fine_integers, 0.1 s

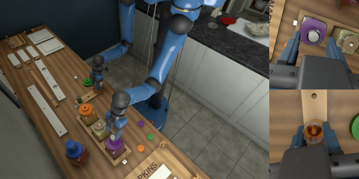R 476 -141 940, 35 4 -94, 13 -99 0, 36. L 643 320 1132, 34 5 -94, 14 -99 0, 53. Base. Camera 804 640 1913, -43 -45 -78, -74 68 1
47611,-14054,93982,-30642,-2061,-5541,3562,64288,31962,113153,-30635,-2092,-5408,5336,0,0,0

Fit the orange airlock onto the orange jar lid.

48968,-12603,97864,-30584,-2249,-5479,2270,61743,31635,112542,-30638,-2095,-5396,6214,1,-1,0
